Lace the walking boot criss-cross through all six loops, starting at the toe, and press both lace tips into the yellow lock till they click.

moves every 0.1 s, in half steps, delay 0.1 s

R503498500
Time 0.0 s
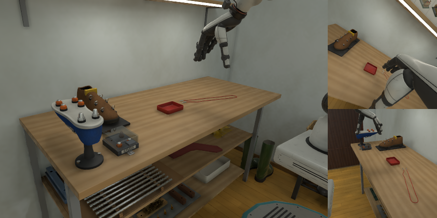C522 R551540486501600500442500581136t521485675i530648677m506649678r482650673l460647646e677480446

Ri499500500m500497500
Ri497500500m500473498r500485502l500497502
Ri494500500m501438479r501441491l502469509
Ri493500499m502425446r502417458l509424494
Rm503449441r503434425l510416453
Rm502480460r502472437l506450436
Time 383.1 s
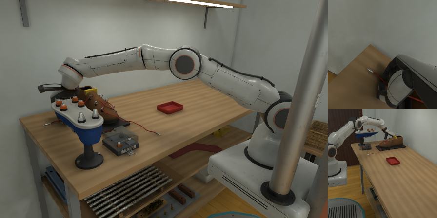C522 R394615476500600501433500574000t524552654i526582657m509562605r486557594l469555585e521534437

hold
hold
hold
hold
hold
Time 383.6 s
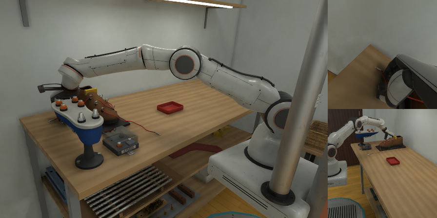C522 R394615476500600501433500574000t524552654i526582657m509562605r486557594l469555585e521534437

hold
hold
hold
hold
hold
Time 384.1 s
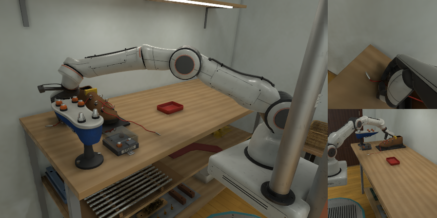C522 R394615476500600501433500574000t524552654i526582657m509562605r486557594l469555585e521534437

hold
Ri499500500
hold
hold
hold
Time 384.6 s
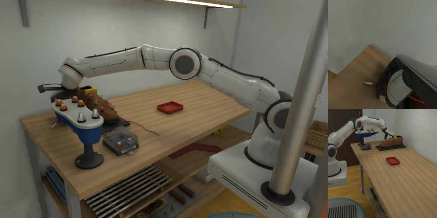C522 R394615476500600501433500574000t524552654i526582657m509562605r486557594l469555585e521534437

hold
hold
hold
hold
hold
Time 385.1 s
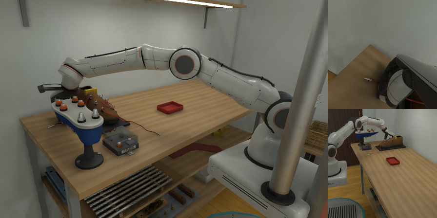C522 R394615476500600501433500574000t524552654i526582657m509562605r486557594l469555585e521534437

hold
hold
hold
hold
hold
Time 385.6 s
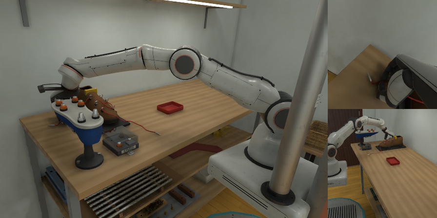C522 R394615476500600501433500574000t524552654i526582657m509562605r486557594l469555585e521534437

hold
hold
hold
hold
hold
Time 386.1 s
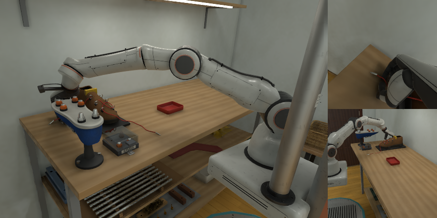C522 R394615476500600501433500574000t524552654i526582657m509562605r486557594l469555585e521534437

hold
hold
hold
hold
hold
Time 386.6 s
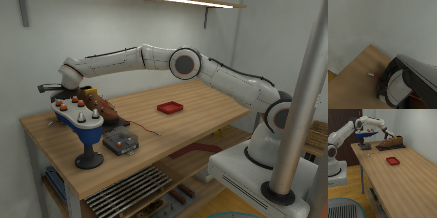C522 R394615476500600501433500574000t524552654i526582657m509562605r486557594l469555585e521534437

hold
hold
hold
hold
hold
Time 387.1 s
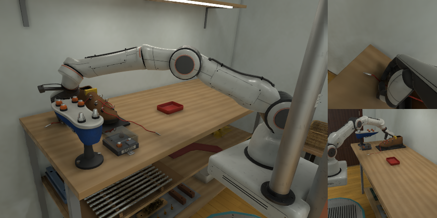C522 R394615476500600501433500574000t524552654i526582657m509562605r486557594l469555585e521534437

hold
hold
hold
hold
hold
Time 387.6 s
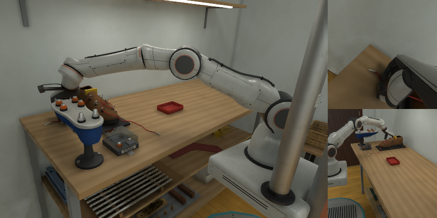C522 R394615476500600501433500574000t524552654i526582657m509562605r486557594l469555585e521534437

hold
hold
hold
hold
hold
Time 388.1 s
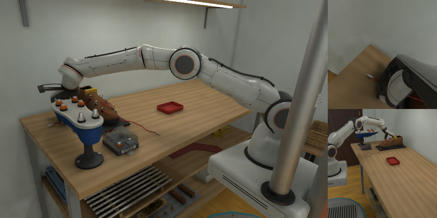C522 R394615476500600501433500574000t524552654i526582657m509562605r486557594l469555585e521534437

hold
hold
hold
hold
hold
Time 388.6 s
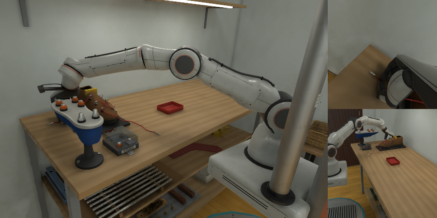C522 R394615476500600501433500574000t524552654i526582657m509562605r486557594l469555585e521534437

hold
hold
hold
hold
hold
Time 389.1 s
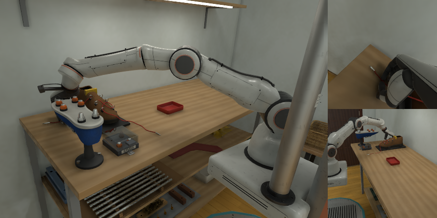C522 R394615476500600501433500574000t524552654i526582657m509562605r486557594l469555585e521534437

hold
hold
hold
Ri500500501
hold
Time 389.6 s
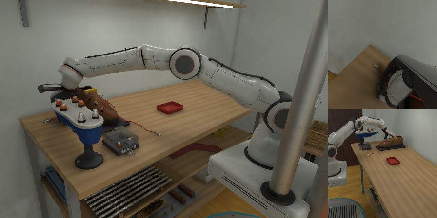C522 R394615476500600501433500574000t524552654i526582657m509562605r486557594l469555585e521534437

hold
hold
hold
hold
hold
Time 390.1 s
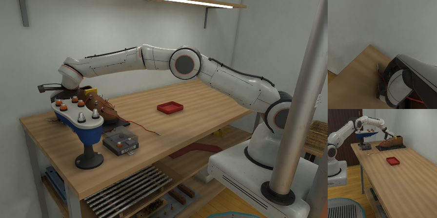C522 R394615476500600501433500574000t524552654i526582657m509562605r486557594l469555585e521533437

Ri499500500
hold
hold
hold
hold
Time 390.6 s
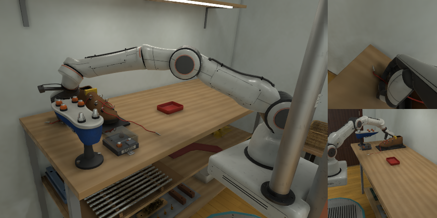C522 R394615476500600501433500574000t524552654i526582657m509562605r486557594l469555585e521534437

hold
hold
hold
hold
hold
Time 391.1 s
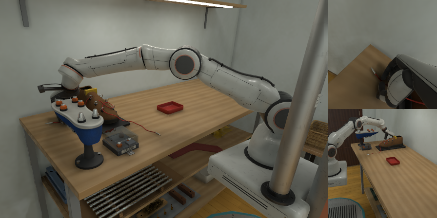C522 R394615476500600501433500574000t524552654i526582657m509562605r486557594l469555585e521534437

hold
hold
hold
hold
hold
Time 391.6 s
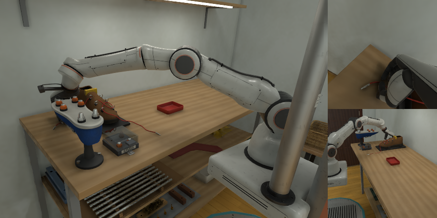C522 R394615476500600501433500574000t524552654i526582657m509562605r486557594l469555585e521534437

hold
hold
hold
hold
hold
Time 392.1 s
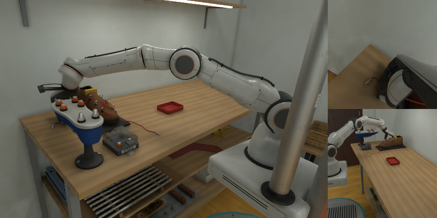C522 R394615476500600501433500574000t524552654i526582657m509562605r486557594l469555585e521534437

hold
hold
hold
hold
hold
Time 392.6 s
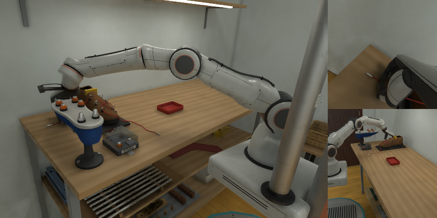C522 R394615476500600501433500574000t524552654i526582657m509562605r486557594l469555585e521534437

hold
hold
hold
hold
hold
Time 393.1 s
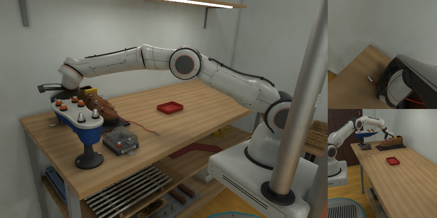C522 R394615476500600501433500574000t524552654i526582657m509562605r486557594l469555585e521534437

hold
hold
hold
hold
hold
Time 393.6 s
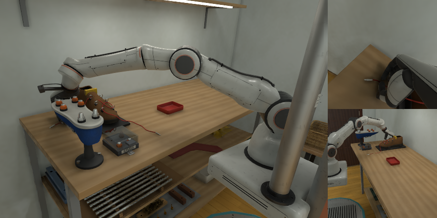C522 R394615476500600501433500574000t524552654i526582657m509562605r486557594l469555585e521534437

R503494500
R503490500
R501490499
R501492499
Ri500500499
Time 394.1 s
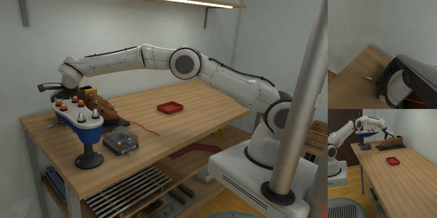C522 R394614476500600501433500574000t524552654i526582657m509562605r486557594l469555585e521533437

hold
hold
hold
hold
hold
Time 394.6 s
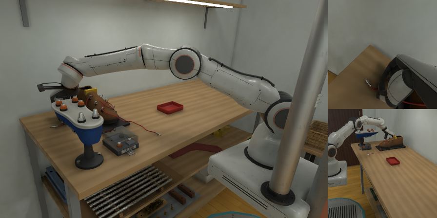C522 R394614476500600501433500574000t524552654i526582656m509562606r486557594l469555585e521533437

hold
hold
hold
hold
R504498502 B500501500
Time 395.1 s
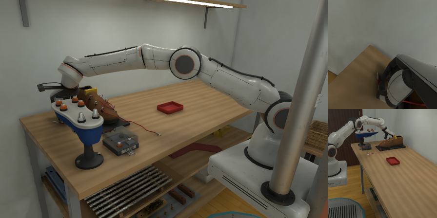C522 R394614476500600501433500574000t524552654i526582656m509562606r486557594l469555585e521533437

R508498503 B500502500
R510496505 B500504500
R511496506 B499506500
R512496511 B499508500
R516498512 B499509500
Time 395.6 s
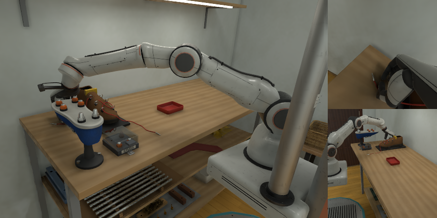C522 R394614476500600501433500574000t524552654i526582656m509562606r486557594l469555585e521531436

R518496514 B499510500
R520496517 B498511500
R522496518 B498513500
R525498518 B498514500
R522498518 B499514500
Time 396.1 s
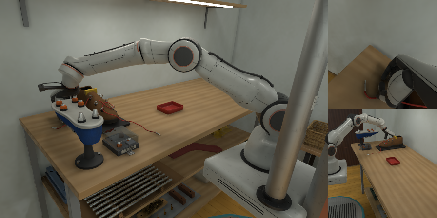C522 R394613476500600501433500574000t524552654i526582656m509562606r486557594l469555585e519525433

R524498521m499500500 B499515500
R526496522i501500500 B498516500
R527498521 B498516500
R527496521i499500500m501500500 B498516500
R526498522m501500500 B498516500
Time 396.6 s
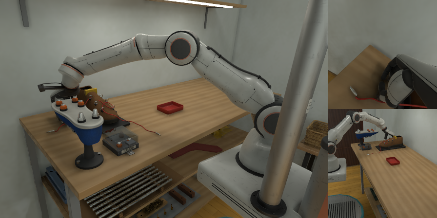C522 R394614476500600501433500574000t524552654i527582656m508562606r486557594l469555585e517519429

R526498522 B498516500
R526496520 B498515500
R523496517 B498515500
R522496518 B498514500
R522498518 B499513500
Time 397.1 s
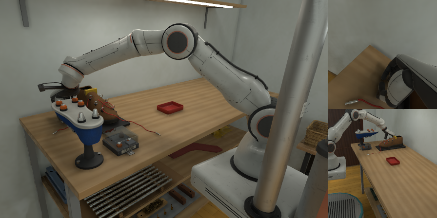C522 R394613476500600500433500574000t524552654i526582656m509562605r486557594l469555585e514515426

R520498517 B499511500
R518496514 B499510500
R515498511 B499509500
R512496511 B499508500
R511498509 B499506500
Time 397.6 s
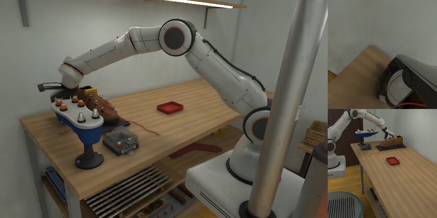C522 R394614476500600501433500574000t524552654i526582656m509562605r486557594l469555585e513513424

R508498503i500500501m499500500 B499504500
R507498502
hold
hold
Ri501499499
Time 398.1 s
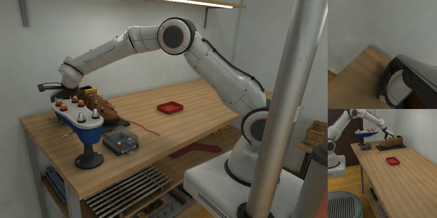C522 R394614476500600500433500574000t524552654i526582657m508562605r486557594l469555585e513512423

hold
hold
hold
hold
hold
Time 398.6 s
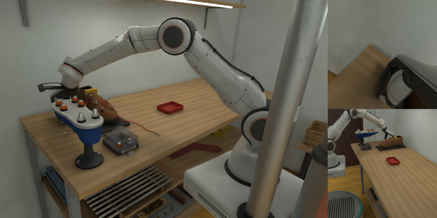C522 R394614476500600500433500574000t524552654i527581656m508562605r486557594l469555585e513512423

Ri499500500
hold
hold
hold
hold
